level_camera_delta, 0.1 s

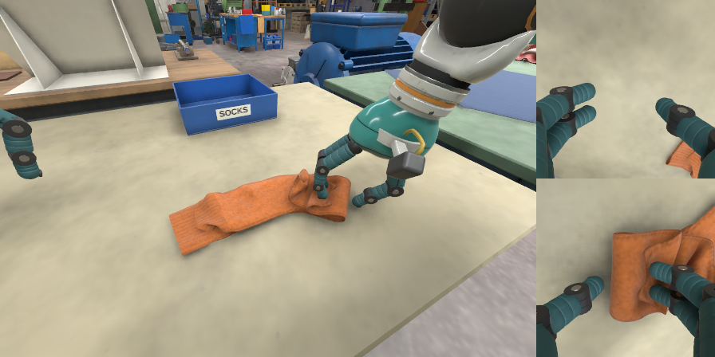R 118 220 210, -23 97 7, -94 -24 26, 41, tips 0 -29 145, 12 29 147, -12 30 146. L -310 143 148, 0 100 0, 59 0 81, 54, tips 0 36 145, 12 -35 147, -12 -35 147. Base. Head -28 42. Camera 243, 0 67 74, 100 0 0

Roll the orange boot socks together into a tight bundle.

R497504501500500504476t500517495i500485496m500486497 L500500501t500500500i500500500m500500500 B500500500
